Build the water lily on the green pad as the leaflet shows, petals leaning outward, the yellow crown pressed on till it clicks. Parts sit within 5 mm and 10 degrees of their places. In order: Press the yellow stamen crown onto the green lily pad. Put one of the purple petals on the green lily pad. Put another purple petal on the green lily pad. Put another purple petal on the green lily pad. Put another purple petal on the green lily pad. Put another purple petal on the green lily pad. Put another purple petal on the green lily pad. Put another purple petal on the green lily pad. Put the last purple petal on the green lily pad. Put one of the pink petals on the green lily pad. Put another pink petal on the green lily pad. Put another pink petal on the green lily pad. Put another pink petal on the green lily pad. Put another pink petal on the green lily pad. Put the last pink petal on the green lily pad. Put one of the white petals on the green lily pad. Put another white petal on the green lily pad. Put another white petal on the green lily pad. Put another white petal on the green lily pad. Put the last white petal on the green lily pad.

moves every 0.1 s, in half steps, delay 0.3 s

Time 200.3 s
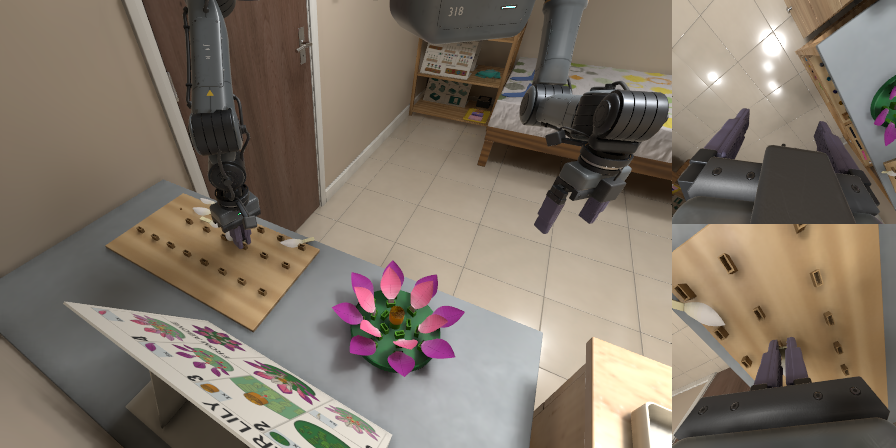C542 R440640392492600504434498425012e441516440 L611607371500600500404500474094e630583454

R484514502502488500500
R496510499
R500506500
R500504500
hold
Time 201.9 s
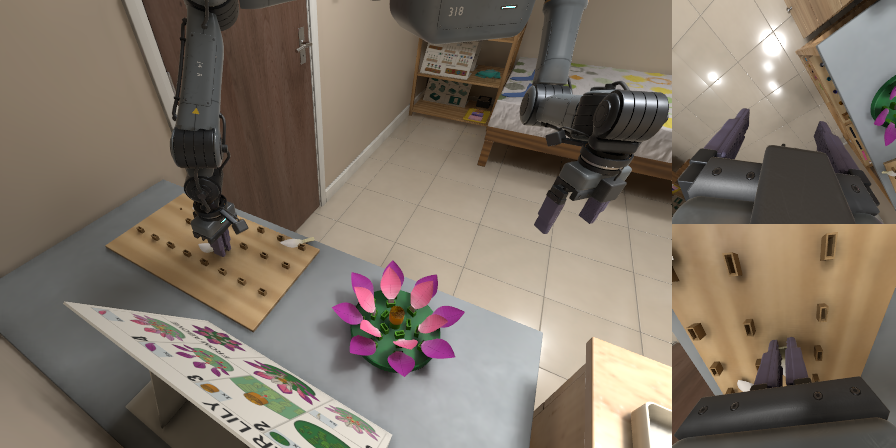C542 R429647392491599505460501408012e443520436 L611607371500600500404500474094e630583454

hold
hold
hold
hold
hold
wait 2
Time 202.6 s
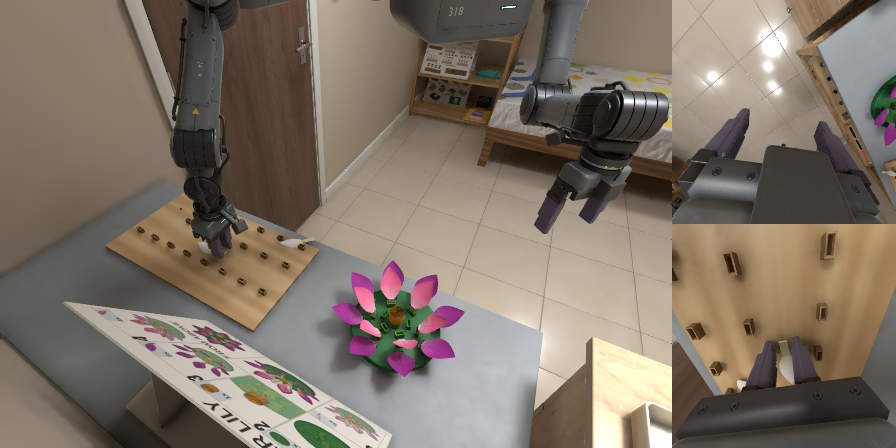C542 R428647392491599505460501408025e443520436 L611607371500600500404500474094e630583454

R502480500
R503462497
R503458497
R504466499
R504478499
R500488500
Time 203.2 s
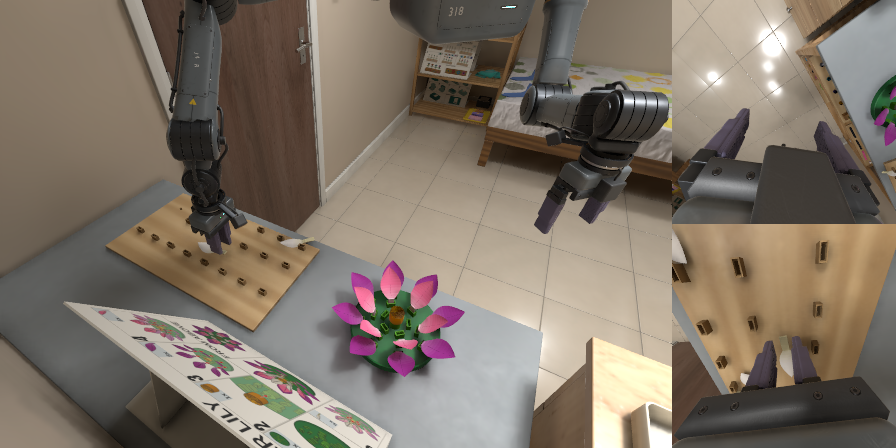C542 R429642392491599505460501408025e442518438 L611607371500600500404500474094e630583454

R500494500
hold
hold
R498500500498516500520
R496500501496536501500
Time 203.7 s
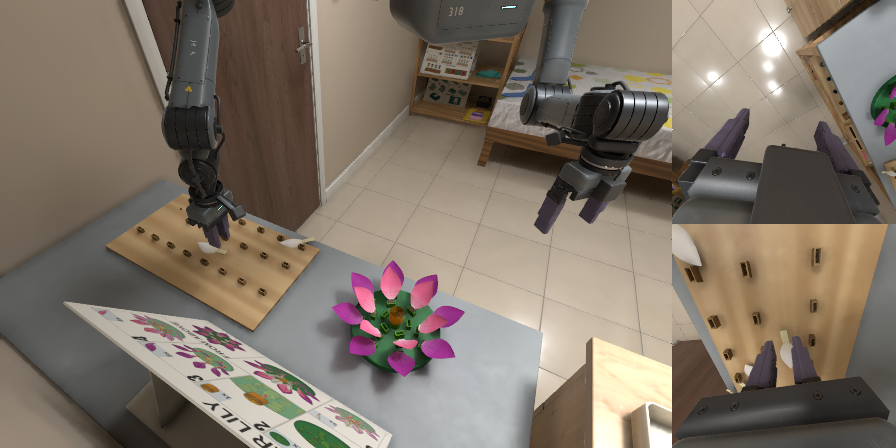C542 R429637392491599505460501408025e441515441 L611607371500600500404500474094e630583454

R493500504494556501500
R491500504492570502500
R489500505492580502500
R489500505492586502500
R489500507492588502500
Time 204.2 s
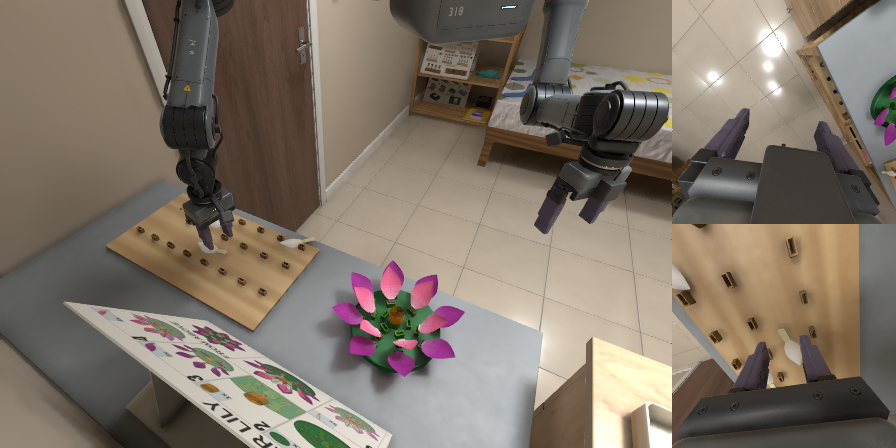C542 R428637392492600504433498426045e441515441 L611607371500600500404500474094e630583454

R487500507492590500500
R487500507492590500500
R489500505494588501500e498502511 Le498500500
R491500504494588499500
R491500504494590499500
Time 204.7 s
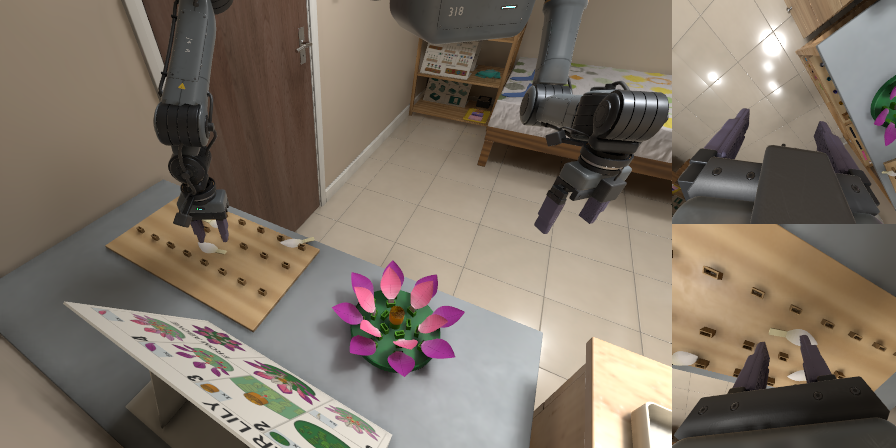C542 R425637394494600503400494500045e440514442 L611607371500600500404500474094e630583454

R486500509496590499500
R487500505494588499500
R489500505496588499500
R489500507496588499500
R489500507496588499500
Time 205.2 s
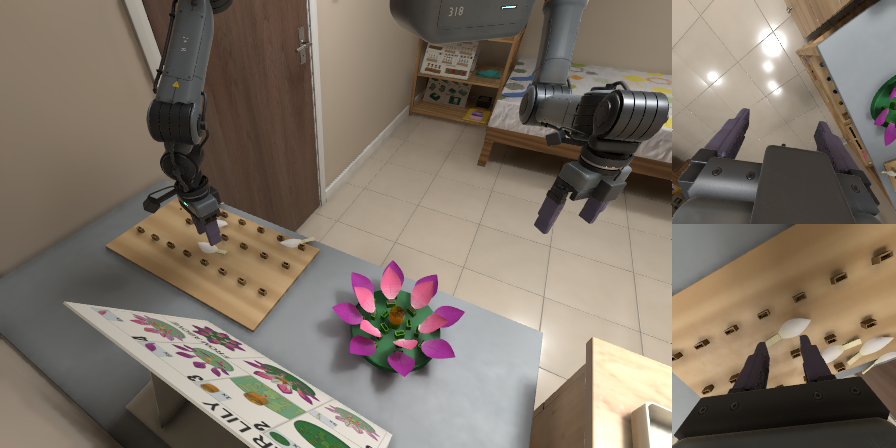C542 R422637395497600501434497575045e440514444 L611607371500600500404500474094e630583454

R489500507498584498500
R491502504497574497500
R492504502498562498500
R494508501500546498500
R496514501500530498500
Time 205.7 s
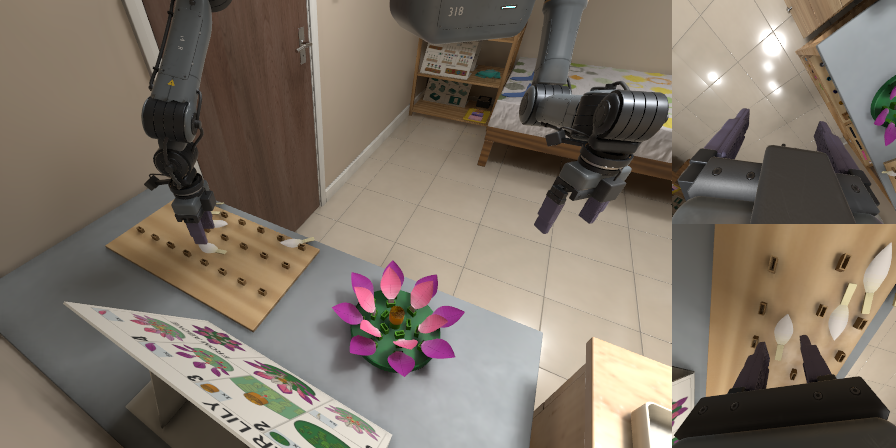C542 R419637397498600500510500600045e439513446 L611607371500600500404500474094e630583454

R498514500500514500500
R500510502
R500506500
hold
hold
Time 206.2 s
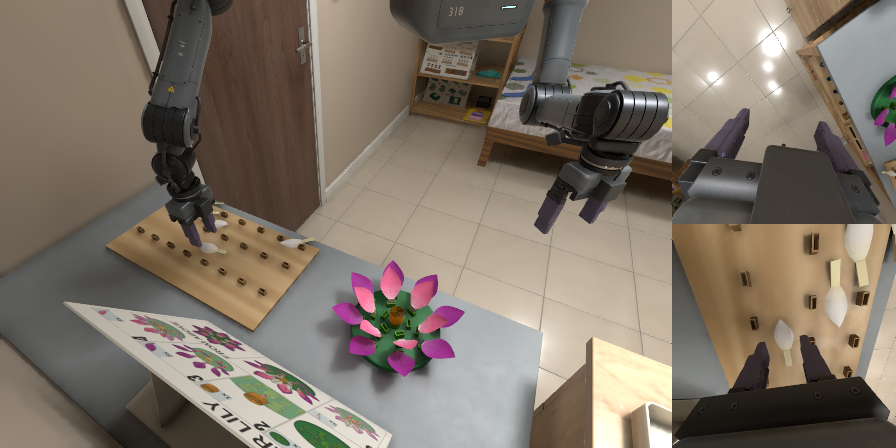C542 R418640397499600499540501592045e440514444 L611607371500600500404500474094e630583454

hold
R500514500
R500528498
R502530498
R500524500
R498522500
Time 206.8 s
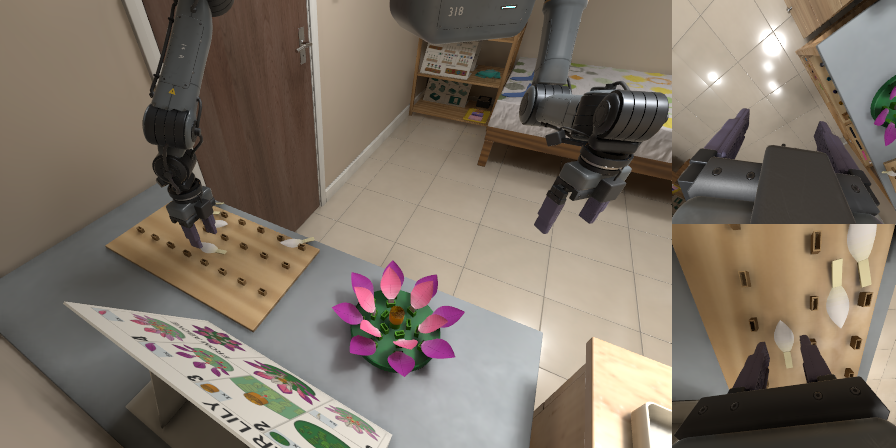C542 R417642397499600499540501592045e440515443 L611607371500600500404500474094e630583454

R500520500
R502512500
hold
hold
R500500500500500500497
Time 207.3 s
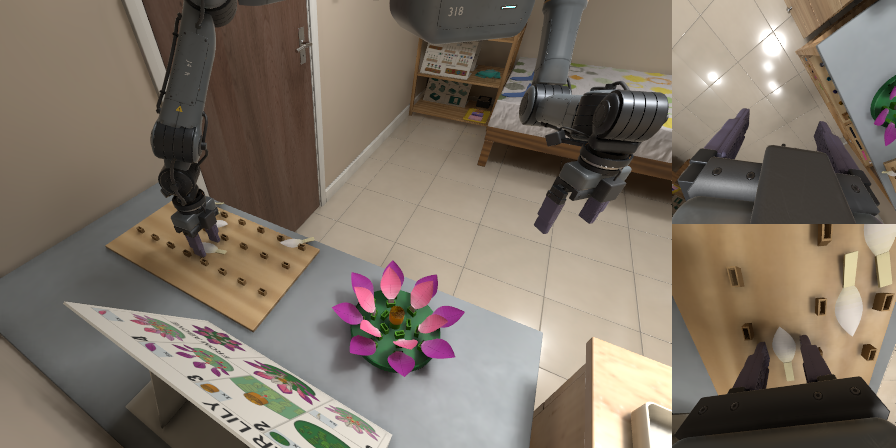C542 R418649397500600500540501592045e442519438 L611607371500600500404500474094e630583454

hold
R500500500500500500496
R500500500500500500497
hold
R500500500500500500497
hold
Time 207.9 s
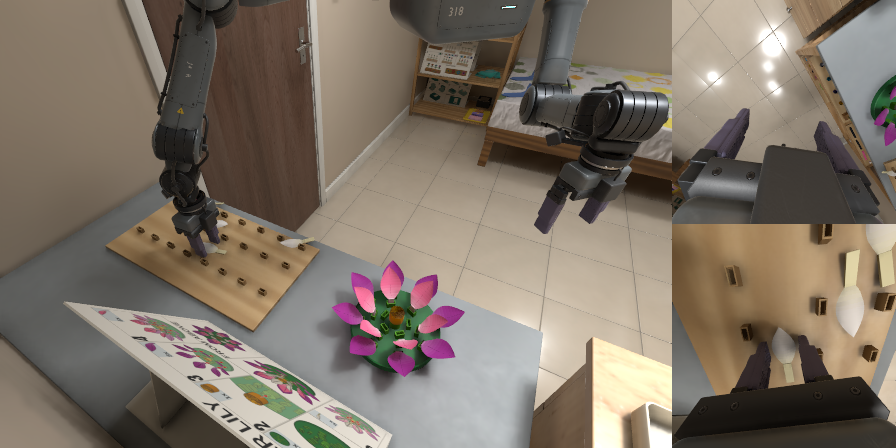C542 R418649397500600500540501592041e442519438 L611607371500600500404500474094e630583454

R500500500500500500497
hold
R500500498500502500497
hold
R500500500
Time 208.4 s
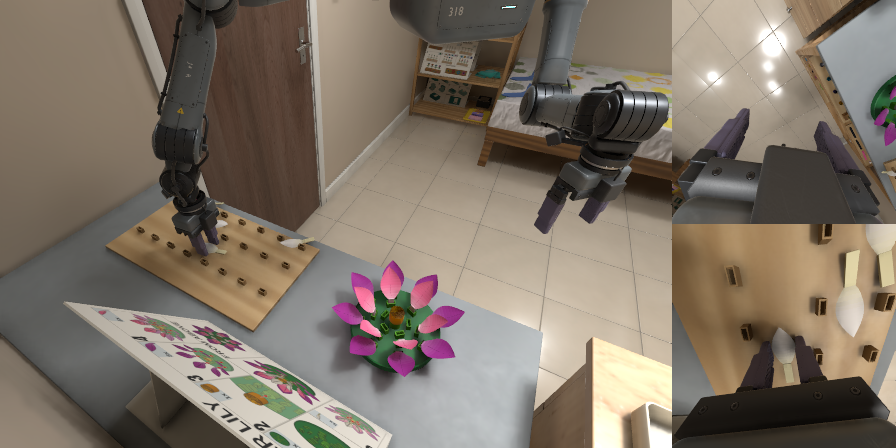C542 R418649397500600500540501592033e442519438 L611607371500600500404500474094e630583454

hold
hold
hold
R505482493496492501500
R513464483493484506500
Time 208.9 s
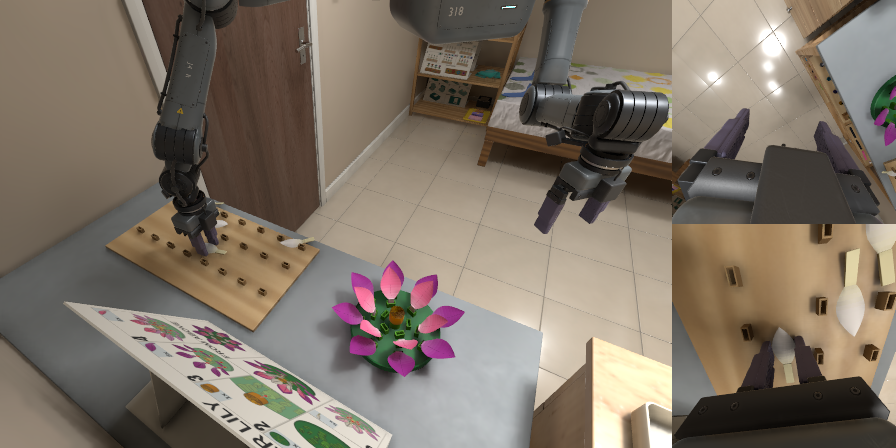C542 R418649397500600500540501592031e442519438 L611607371500600500404500474094e630583454

R523464466484468512500
R537474447477452517500
R547480434475444526500e493490526 Le498500500
R552482429474440532500
R553480427475438536500
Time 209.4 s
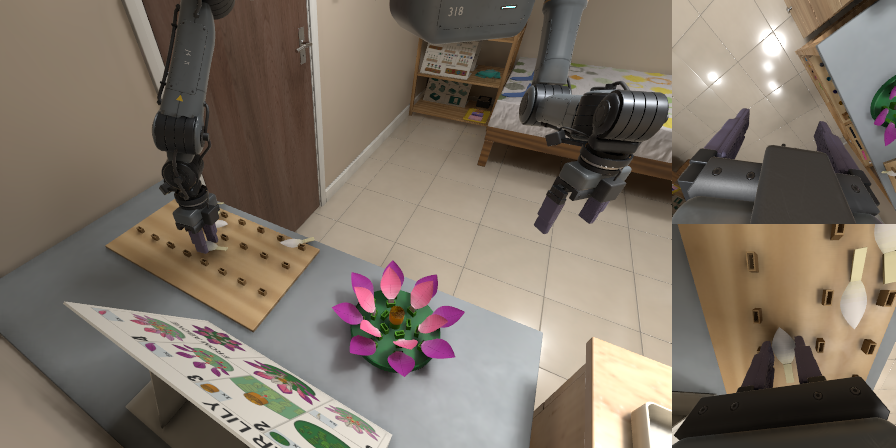C542 R420643393496600493527508596031e440515443 L610607371500600500404500474094e630583454

R552480431478440540500
R554480429479442544500
R552480429482444547500
R550480431485448551500
R549480436487452552500
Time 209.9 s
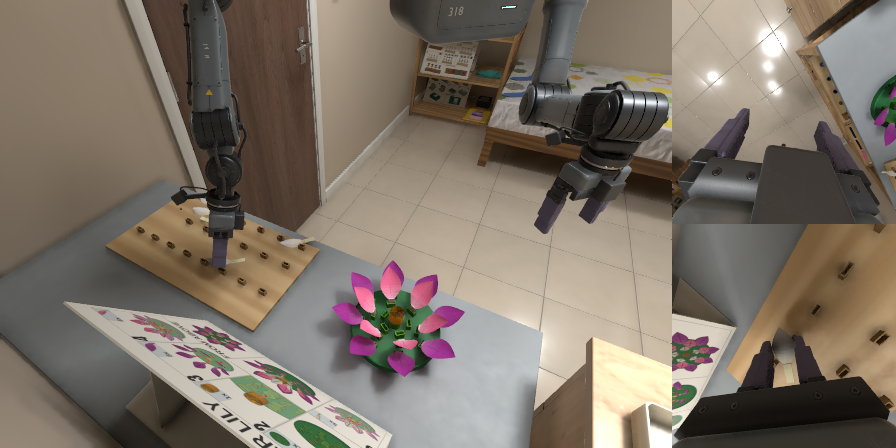C542 R434638374478590463466529590031e439514445 L611607371500600500404500474094e630583454

R545482443488460548500
R537488453491468541500
R525498466494478530500
R516506480496486519500
R508510490498494511500
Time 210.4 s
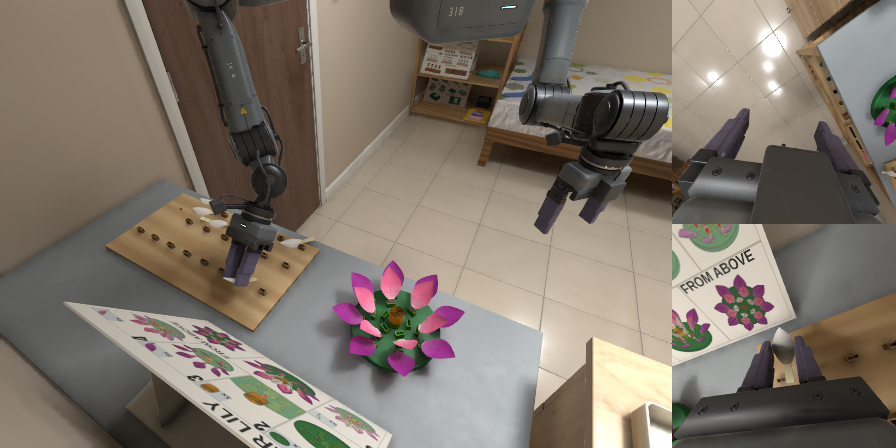C542 R448632356465570437420512559031e443520436 L611607371500600500404500474094e630583454

R502510498
hold
R500504500
R500502500
hold
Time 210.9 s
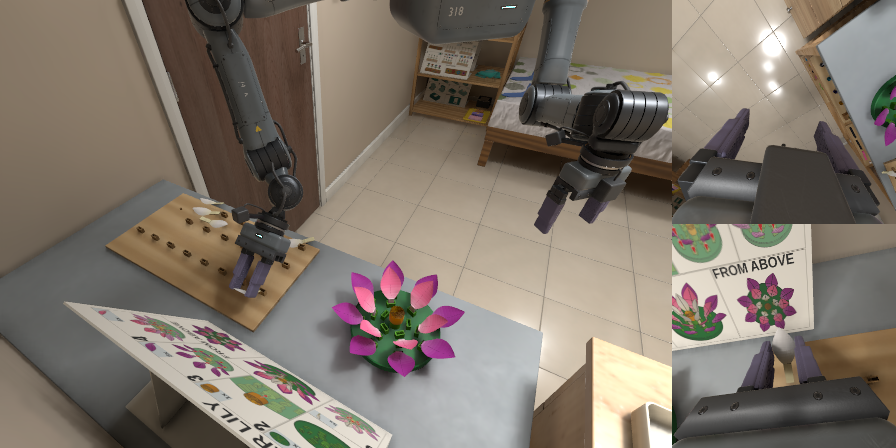C542 R452633351461561431413499549031e446524430 L611607371500600500404500474094e630583454

hold
R500506500500498500500
R500514500
R500518500
R500516500
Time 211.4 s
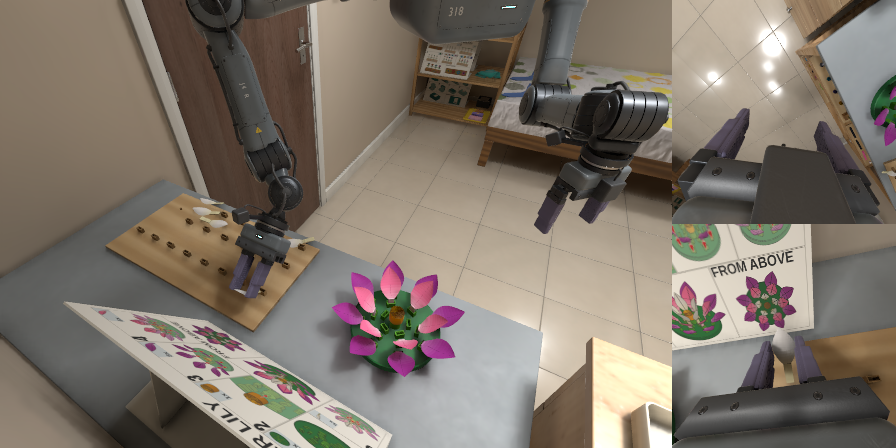C542 R452634351461561431413500549031e446525430 L611607371500600500404500474094e630583454

R501508504
R503500505
R504494509
R507490511
R507490513
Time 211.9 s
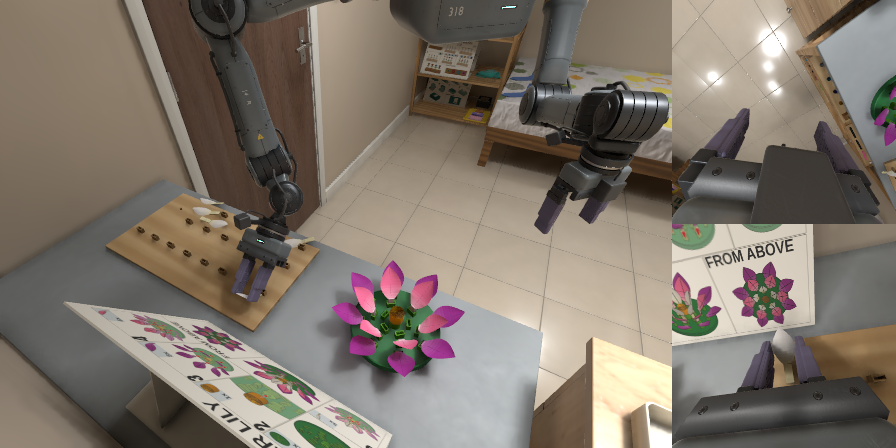C542 R452637351462561431412499548031e447527428 L611607371500600500404500474094e630583454

R507490513
R509492514
R507492515
R507494515
R507496515
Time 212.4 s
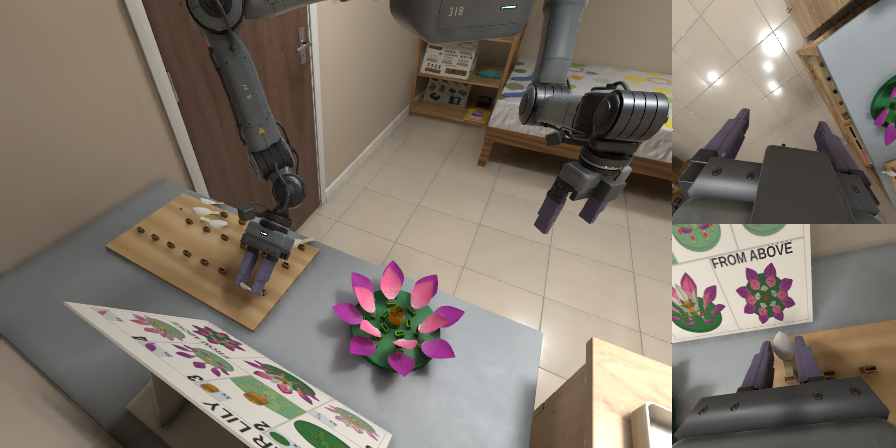C542 R454635354462561431412499548031e446525430 L611607371500600500404500474094e630583454

R510498516
R510498516
R510500516
R509500514
hold
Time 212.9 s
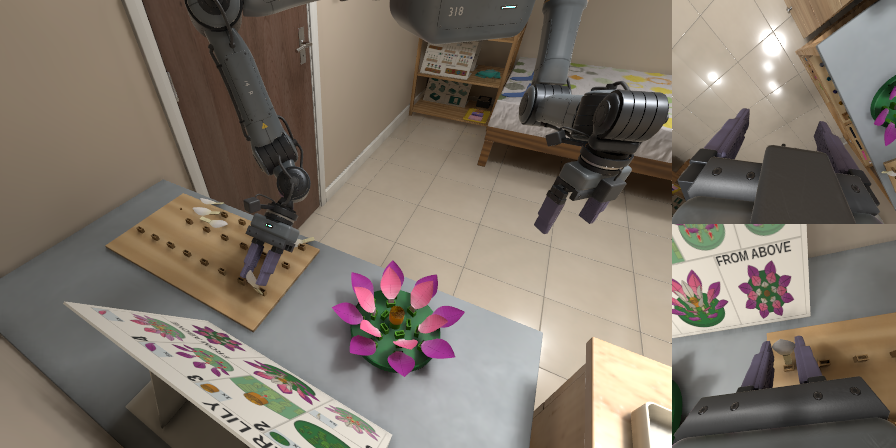C542 R456633359462561431412499548031e445524432 L611607371500600500404500474094e630583454

R502498502
R500494498
R499490496
R500486498
R500484500
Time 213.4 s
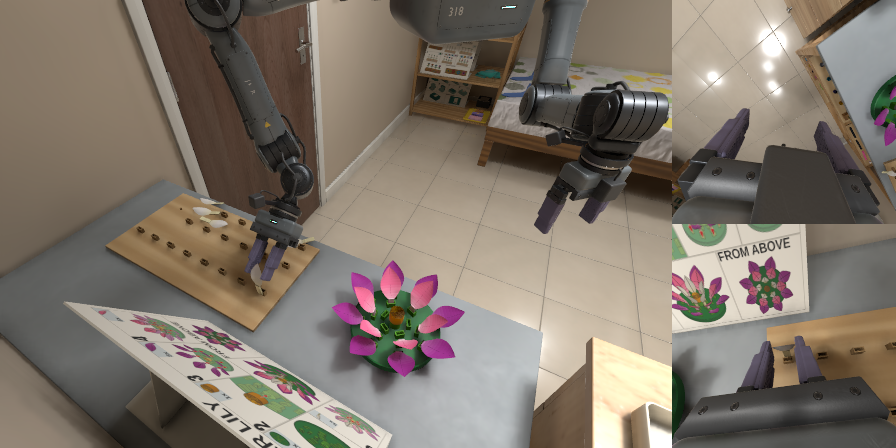C542 R458633361462561431412499548031e445524433 L611607371500600500404500474094e630583454

R501488506496500501500
R506492509494500501500
R507496511495500503500
R504498507
R501502506498500502500
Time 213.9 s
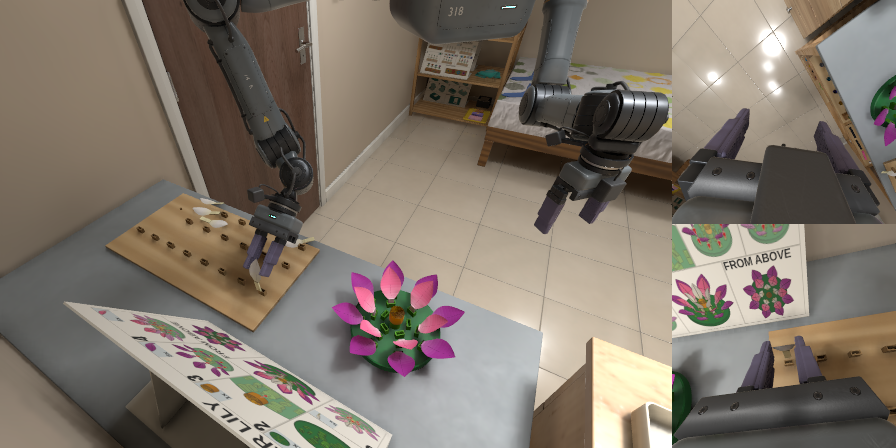C542 R458630362461560430412500548031e444522435 L611607371500600500404500474094e630583454

R500502502
R500500500498498500500
hold
R500500500500500500500
hold
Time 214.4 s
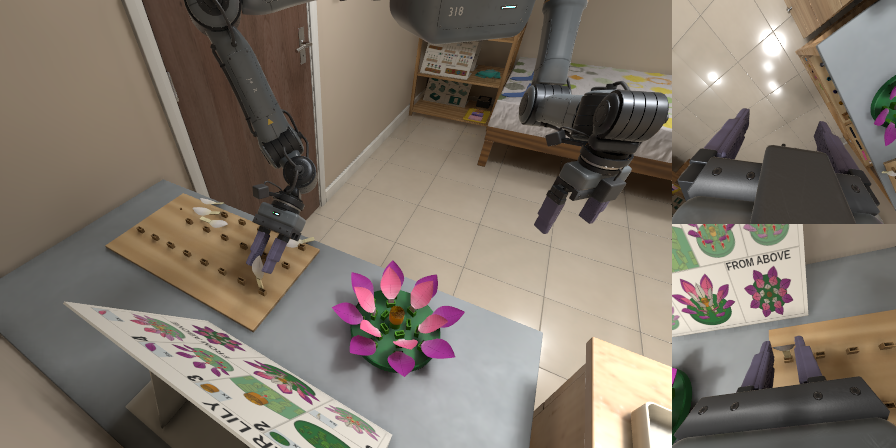C542 R459629363461558428412500548031e444524434 L611607371500600500404500474094e630583454

hold
R500502502497502503500
R502504502495502503500
R503506503495502503500
R503508503495502503500
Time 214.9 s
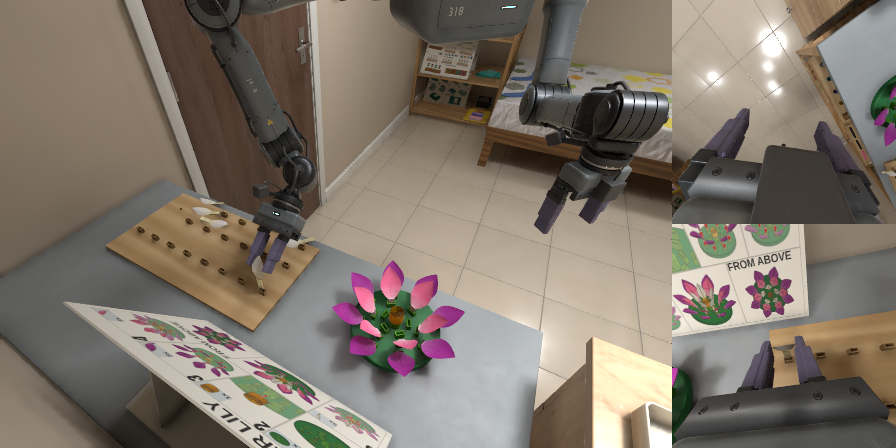C542 R459629363460557428412500548031e444524434 L611607371500600500404500474094e630583454

R500514502
R500518500498500502500
R500518500
R500516500
R500510500
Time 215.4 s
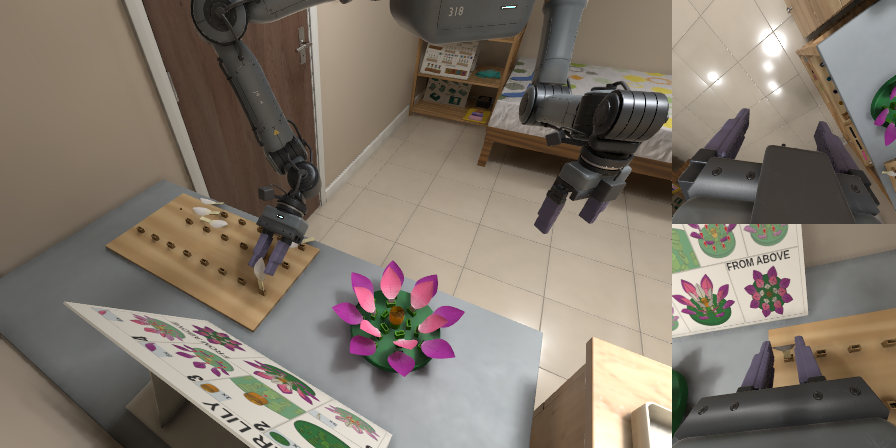C542 R459632364458553426413499549031e446528430 L611607371500600500404500474094e630583454

hold
hold
hold
R500500500500500500515
hold
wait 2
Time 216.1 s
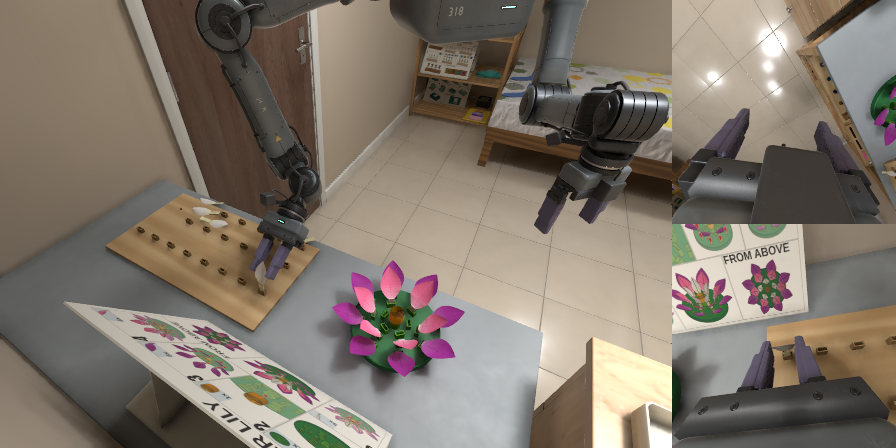C542 R460635364458552426413499549031e448531429 L611607371500600500404500474094e630583454

hold
hold
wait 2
R500502500511500493500
R500504500520500487500
R500502500527500484500
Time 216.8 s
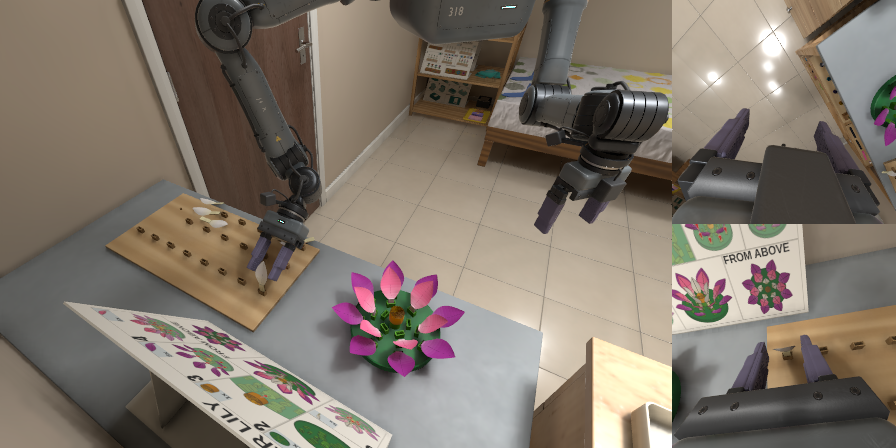C542 R460635364458552426413499549046e448531429 L611607371500600500404500474094e630583454

R503504503534500480500
R503504505540500477500
R501504506543500474500
R499502506549500473500
R499500504553500472500
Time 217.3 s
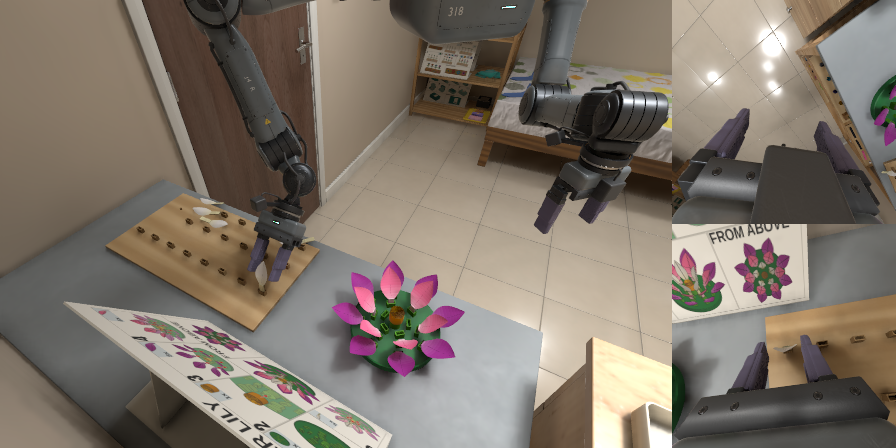C542 R460636364465570438413499549046e444522434 L611607371500600500404500474094e630583454

R501496504551502470497
R502496502545502474496
R502498502536500480500
R504498499527500484497
R502498500518500490500
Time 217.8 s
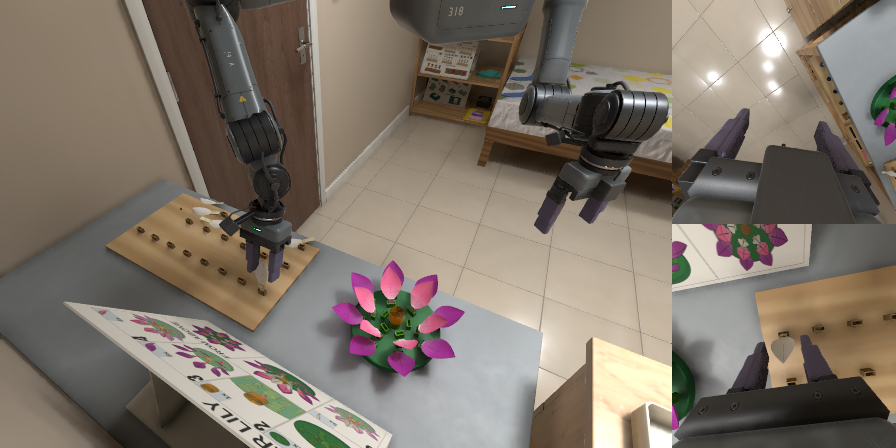C542 R460636365486596476413500549046e444519432 L611607371500600500404500474094e630583454

R500498500511500493500
hold
R500502500502500500500
hold
hold
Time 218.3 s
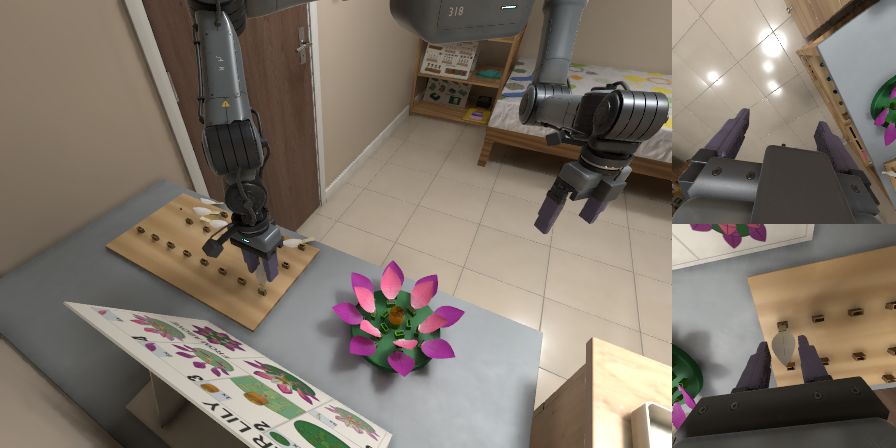C542 R461635365500600499413500549040e448522425 L611607371500600500404500474094e630583454

hold
R500500500
R502500498502500500497
R502500498502500500496
R500500500500500500500
hold
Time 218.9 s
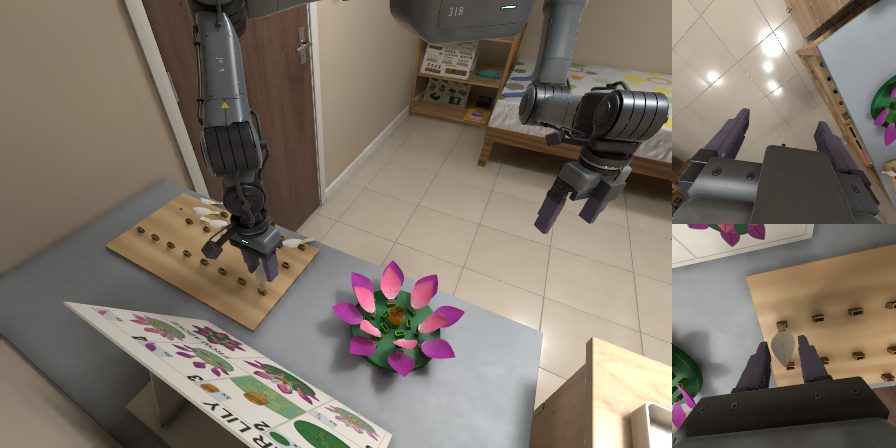C542 R461636365500600500413500549040e449522424 L611607371500600500404500474094e630583454

R500500500500500500497
hold
R500500500500500500497
hold
hold
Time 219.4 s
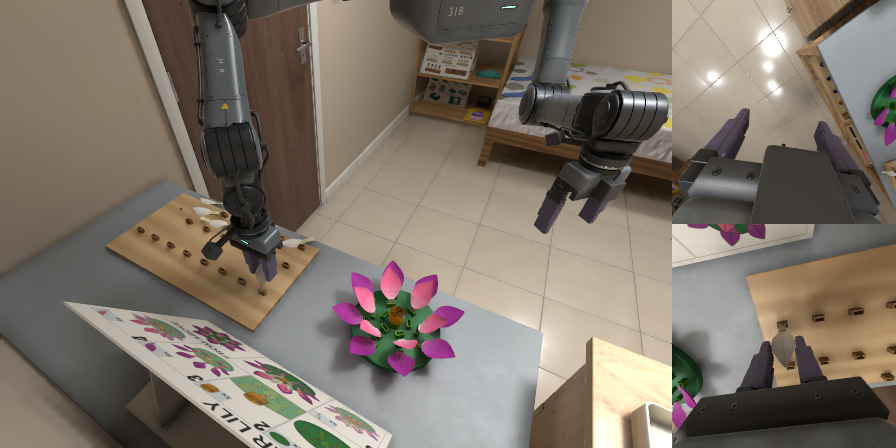C542 R461636365500600500413500549033e449522423 L611607371500600500404500474094e630583454

R500500500
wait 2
R500478500
R500454500
R503428497500496500500
R515412495500490500500
R542414487500474500500
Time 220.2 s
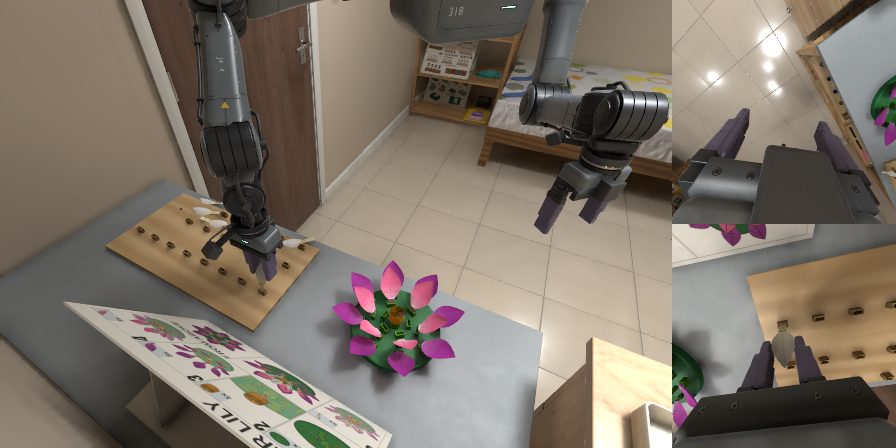C542 R461634365500600500413500549031e449522424 L611607371500600500404500474094e630583454

R571428480502456500500
R596456472502442502500
R610480467502432502500
R612496467502430502500
R612500467502430500500
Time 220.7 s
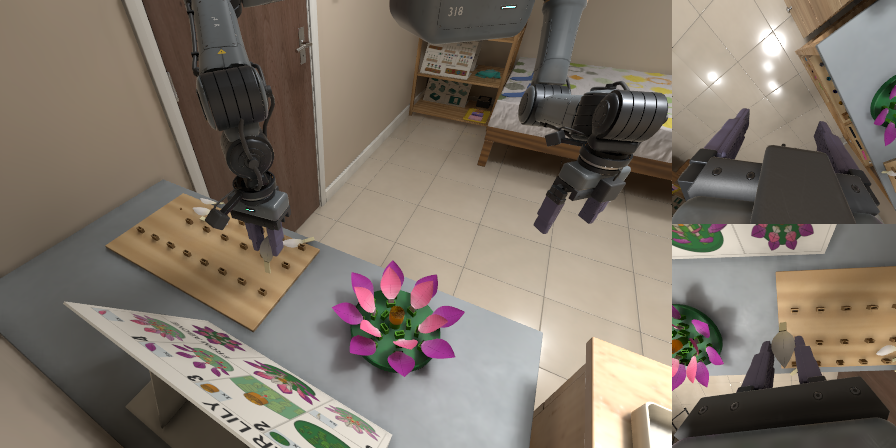C542 R469613363500600500405500531031e447517426 L610607371500600500404500474094e630583454

R613500467504430499500e561502425
R613504467504430499500e571486423
R604518469502434500500e574486428
R592538473502442500500e574502438
R564556482502460500500e558520458
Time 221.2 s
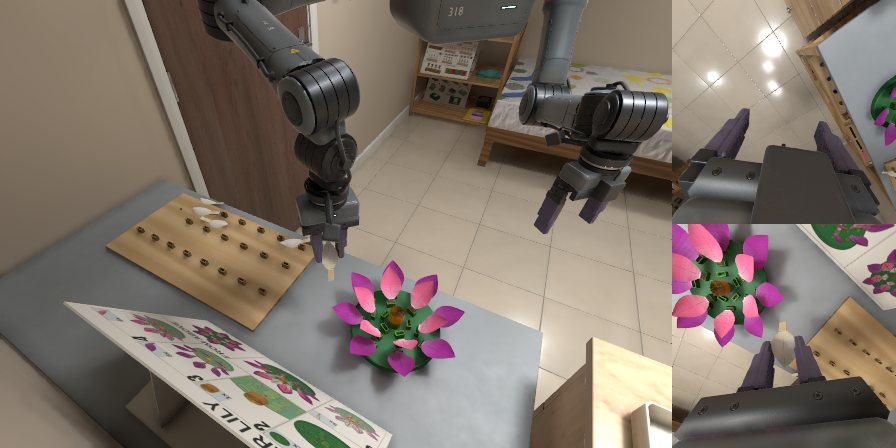C542 R500610354498600502406499466031e460519408 L611607371500600500404500474094e630583454

R537562490500478498500
R516552497500490500500
R504538499500496500500
R502524498
R498514500
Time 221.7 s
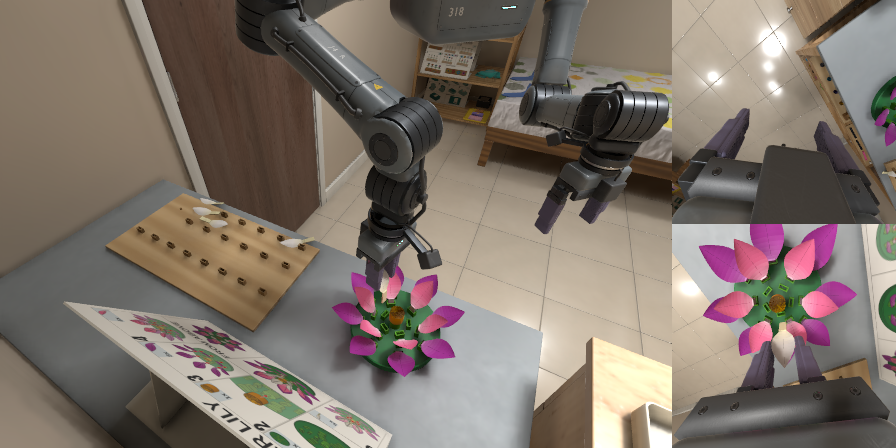C542 R521621348498600503431500428031e477521394 L611607371500600500404500474094e630583454

R500506500
hold
R500500500
hold
hold
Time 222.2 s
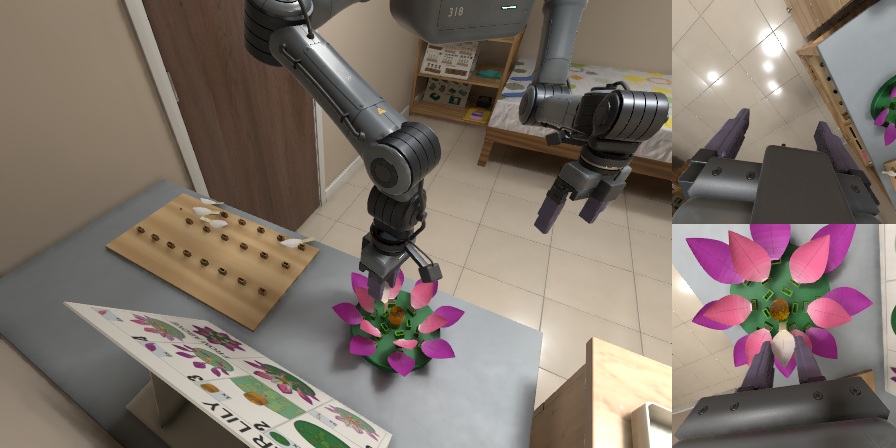C542 R522628348498600503432500427031e479524393 L611607371500600500404500474094e630583454

R500506498502500500500
R500512498504500499500
R500516500504500499500
R500518500
R500518500
R500518500
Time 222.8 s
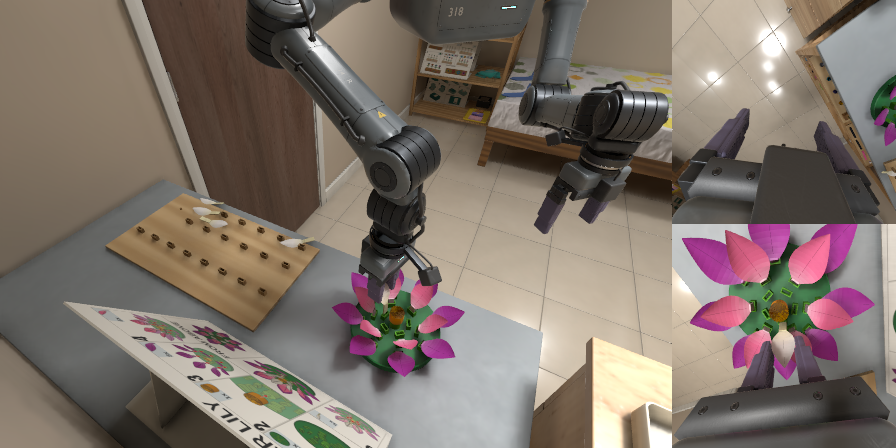C542 R522629348498600504432502427031e480525393 L611607371500600500404500474094e630583454

hold
hold
R500500500
hold
R500500500500500500510
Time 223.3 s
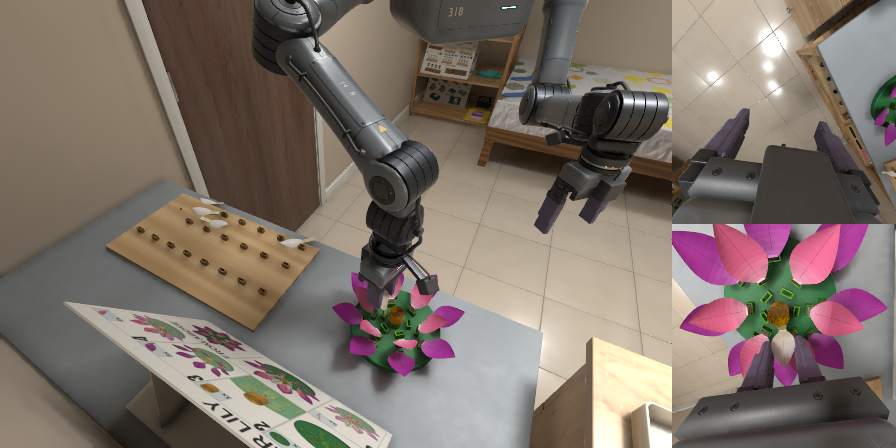C542 R522633348498600505432502427031e482527392 L611607371500600500404500474094e630583454

hold
hold
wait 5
R498480502500504500500
R493458508500510500503
R474450522498530500500
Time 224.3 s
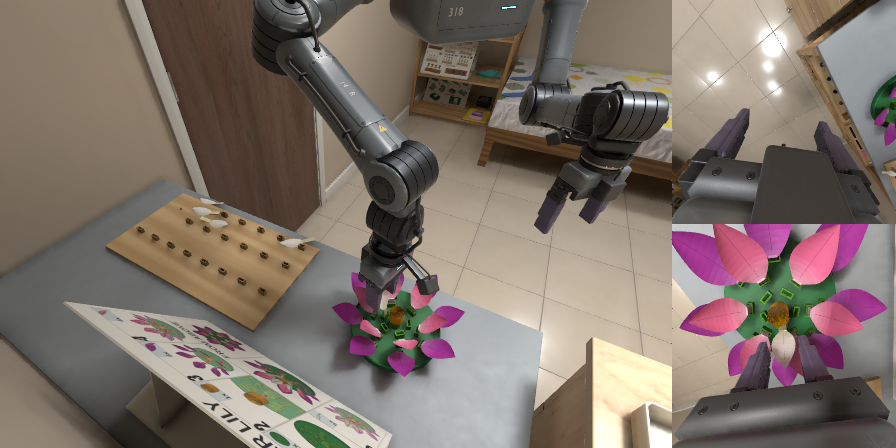C542 R522633348498600505432502427041e482527392 L611607371500600500404500474094e630583454

R456454543498554502500
R442472560498572502500
R437490567498580502500
R432498572498582502500
R434500570498582502500
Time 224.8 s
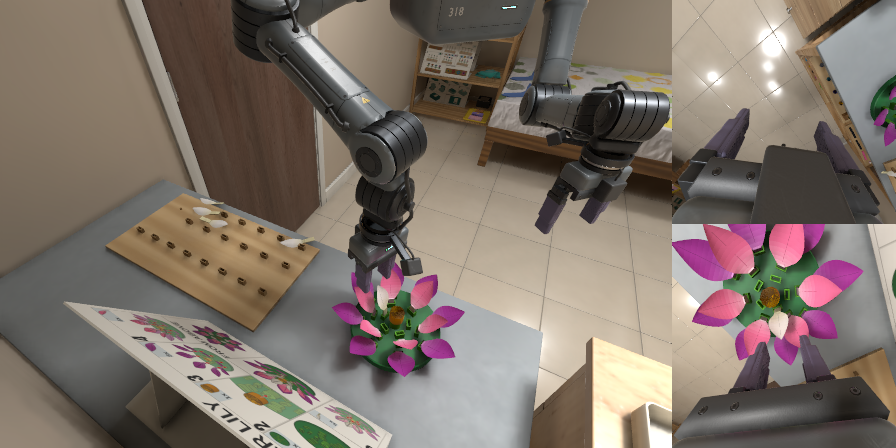C542 R516624353498600504417501445044e472523398 L611607371500600500404500474094e630583454

R434500570498584502500
R432500570498584502500
R434500570498584500500
R434502570498584500500
R432502570498584500500
